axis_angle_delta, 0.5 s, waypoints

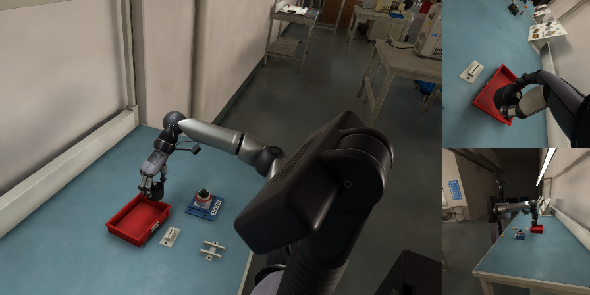R 507 -264 908, 1 1 -100, 12 99 1, 44, tips 13 10 105, 20 66 105, 5 67 105, -9 36 47. Base. Camera 78 288 1515, 33 -77 -54, -89 -45 10

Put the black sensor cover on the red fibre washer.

position: -6.5 -7.0 -0.2; rotation: -0.01 0.01 1.00 25.0; gripper: 2.9; thumb: 0.1 2.3 -0.4; index: -0.1 -1.1 -0.2; middle: 0.0 -1.2 -0.3; ring: 0.0 0.0 0.0
base: 0.0 0.0 0.0
